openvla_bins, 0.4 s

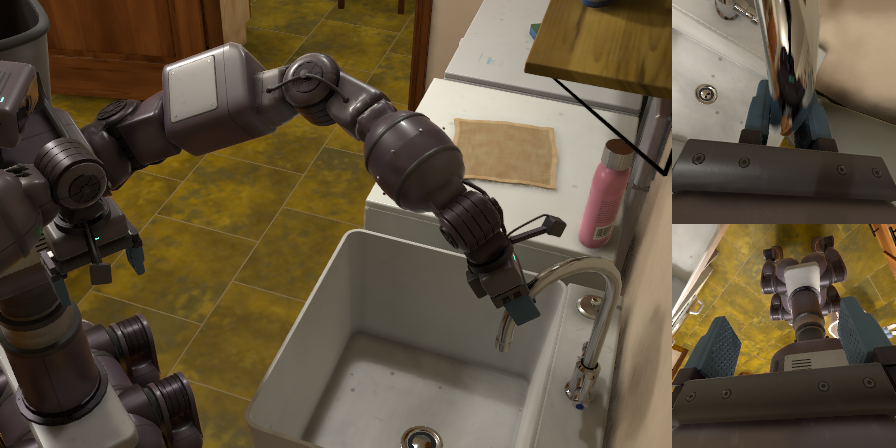R -320 70 1070, 0 75 66, -82 37 -43, 94. L 282 126 1196, 53 75 40, -3 49 -87, 24. Camera 2029, 0 -75 -66

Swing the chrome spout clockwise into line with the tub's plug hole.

128 128 128 128 128 128 255 121 107 152 129 164 160 0
